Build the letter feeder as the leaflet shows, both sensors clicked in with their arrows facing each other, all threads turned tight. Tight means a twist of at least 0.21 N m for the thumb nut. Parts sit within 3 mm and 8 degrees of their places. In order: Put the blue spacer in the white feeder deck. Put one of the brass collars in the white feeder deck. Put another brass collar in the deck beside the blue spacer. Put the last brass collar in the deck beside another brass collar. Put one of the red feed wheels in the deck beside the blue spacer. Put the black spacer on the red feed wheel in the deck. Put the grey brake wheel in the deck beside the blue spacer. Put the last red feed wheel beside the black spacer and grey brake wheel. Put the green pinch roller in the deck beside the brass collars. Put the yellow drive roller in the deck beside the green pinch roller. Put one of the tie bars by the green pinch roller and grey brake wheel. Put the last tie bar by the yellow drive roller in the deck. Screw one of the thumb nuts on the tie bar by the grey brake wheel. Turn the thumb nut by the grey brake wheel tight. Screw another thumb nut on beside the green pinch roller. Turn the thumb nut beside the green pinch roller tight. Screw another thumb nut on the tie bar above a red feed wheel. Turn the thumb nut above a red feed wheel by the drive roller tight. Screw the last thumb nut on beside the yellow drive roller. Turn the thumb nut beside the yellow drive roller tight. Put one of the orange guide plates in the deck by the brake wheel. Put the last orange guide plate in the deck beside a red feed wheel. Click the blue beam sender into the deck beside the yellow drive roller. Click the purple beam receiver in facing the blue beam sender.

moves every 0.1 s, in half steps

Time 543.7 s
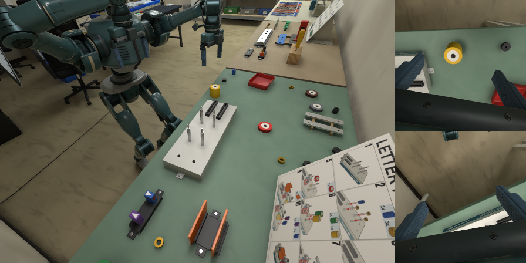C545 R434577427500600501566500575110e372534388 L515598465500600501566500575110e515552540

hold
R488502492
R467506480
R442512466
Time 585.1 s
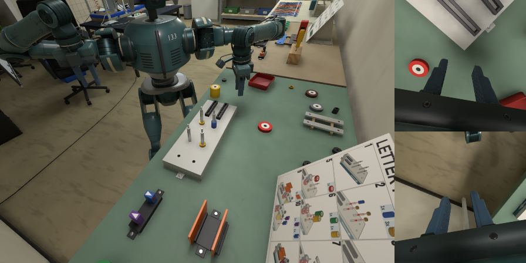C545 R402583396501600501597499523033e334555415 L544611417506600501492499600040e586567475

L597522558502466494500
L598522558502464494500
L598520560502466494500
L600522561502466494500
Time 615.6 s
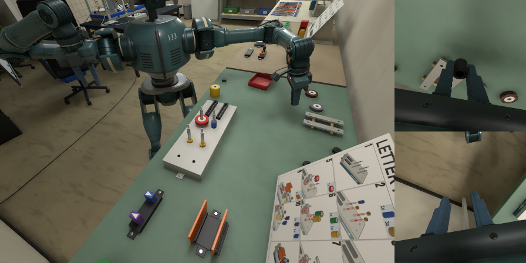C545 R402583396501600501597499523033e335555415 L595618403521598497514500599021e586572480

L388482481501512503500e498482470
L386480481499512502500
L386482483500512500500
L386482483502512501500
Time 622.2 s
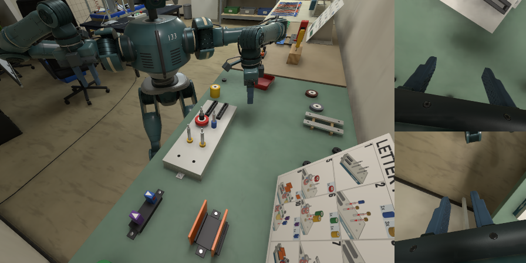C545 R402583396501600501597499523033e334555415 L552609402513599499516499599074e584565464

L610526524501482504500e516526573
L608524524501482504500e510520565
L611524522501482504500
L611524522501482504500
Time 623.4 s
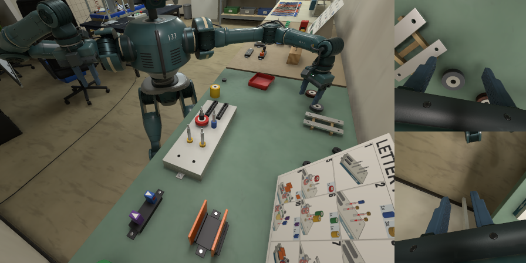C545 R402583396501600501597499523033e334555415 L622625418502600502476499597074e586574484

L592520516499484504500
Re500500500 L570516511499488502500e499494464
L550510508498492499500
L532506505498496499500
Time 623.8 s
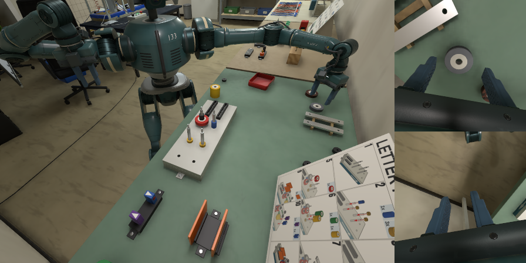C545 R402583396501600501597499523033e334555415 L635628421500600501468499595074e586573478

L516504501500498500500
hold
hold
hold
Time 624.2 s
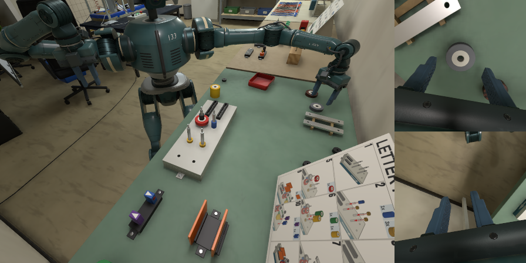C545 R402583396501600501597499523033e334555415 L637628421500600501468499595074e586573476

L500520500
L500542500
L500554500
L500552500
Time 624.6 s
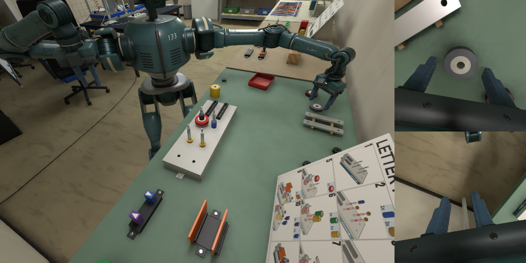C545 R402583396501600501597499523033e335555415 L637635421500600501468499595074e586575476

L500534500
L500518500
hold
L501504498
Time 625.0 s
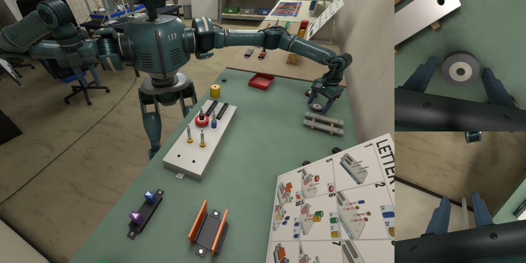C545 R402583396501600501597499523033e334555415 L637640421500600501468499595074e586576475

hold
L500500500
hold
hold
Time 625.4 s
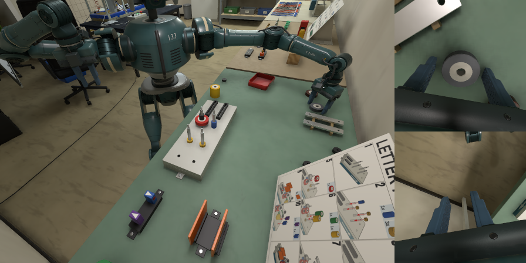C545 R402583396501600501597499523033e335555415 L637641421500600501468499595074e586577475

L501500503500498500460
L501500503500498500460
L501500503500500500460
L500500500500500500460
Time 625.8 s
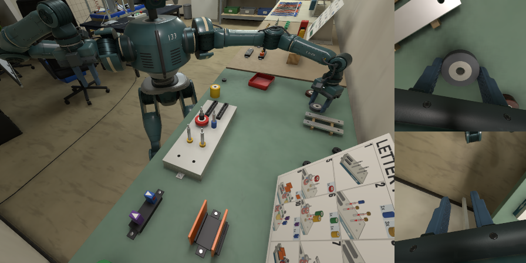C545 R402583396501600501597499523033e334555415 L637640421500600501467499595057e586577475

L500500500500500500460
L500500500500500500490
L500500500500500500490
L500500500500500500490
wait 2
L496476499500502500500
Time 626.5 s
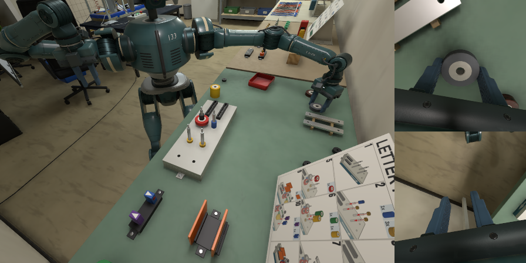C545 R402583396501600501597499523033e334555415 L637640421500600501467499595057e586577475

L489452496500504500500
L460440488500510500500
L427446478500516500500
L407454469500518500500
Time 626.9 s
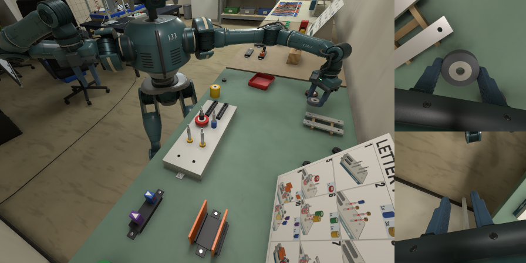C545 R402583396501600501597499523033e334555415 L626629418501600501476500597057e586574480

L398464466500520500500
L397472467501520503500
L395474467501520503500
L396476465499520502500
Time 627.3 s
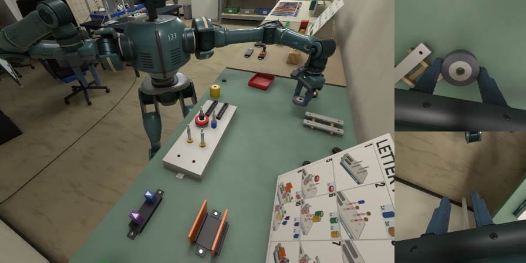C545 R402583396501600501597499523033e335555415 L605623411500600501490499599057e586574483

L394478462499520502500e499490485
L394478464501520503500e498488474
L396478465502520501500e498486468
L396478465500520500500e497486465
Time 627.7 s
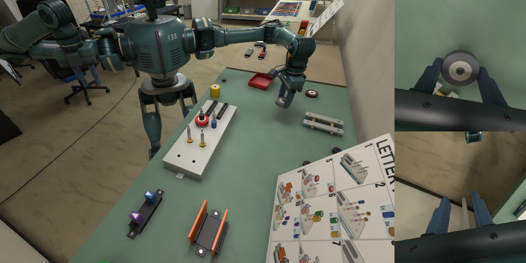C545 R402583396501600501597499523033e335555415 L583618403500600501504499600057e586572478

L396478465499520502500
L395478467499520502500
L396476465500518500500
L396478465500520500500
